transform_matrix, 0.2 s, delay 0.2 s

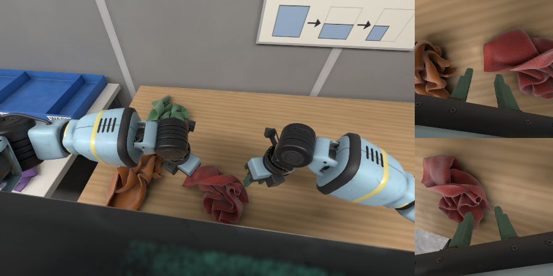R 377 -87 914, 8 24 -97, 40 -90 -19, 38. L 393 130 909, 23 3 -97, -44 -89 -13, 39. Base. Head 8 50. Camera 90 11 1436, 64 9 -77, 14 -99 0
right matrix: 0.913 0.401 0.076 0.377 0.375 -0.897 0.235 -0.087 0.163 -0.186 -0.969 0.914; gripper: 0.038
left matrix: 0.870 -0.437 0.229 0.393 -0.455 -0.890 0.029 0.130 0.191 -0.130 -0.973 0.909; gripper: 0.039
base: 0.000 0.000 0.000
head: 0.140 0.874

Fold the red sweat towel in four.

right matrix: 0.862 0.498 0.094 0.377 0.439 -0.827 0.352 -0.089 0.253 -0.263 -0.931 0.897; gripper: 0.034
left matrix: 0.706 -0.617 0.346 0.388 -0.660 -0.751 0.006 0.125 0.257 -0.233 -0.938 0.893; gripper: 0.035
head: 0.139 0.874
